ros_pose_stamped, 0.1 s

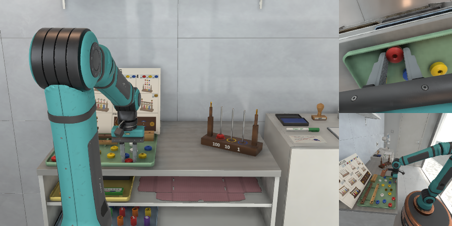R 482 73 22, -1 0 -100, -27 96 0, 29. Camera -659 -412 599, 91 27 -31, 28 -96 0
pose: {position: {x: 0.4825, y: 0.0733, z: 0.0218}, orientation: {x: 0.135, y: -0.991, z: 0.000, w: 0.002}}
gripper: {position: 0.0288}

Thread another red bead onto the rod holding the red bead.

pose: {position: {x: 0.4874, y: 0.0678, z: 0.0578}, orientation: {x: 0.122, y: -0.993, z: -0.002, w: -0.001}}
gripper: {position: 0.0000}
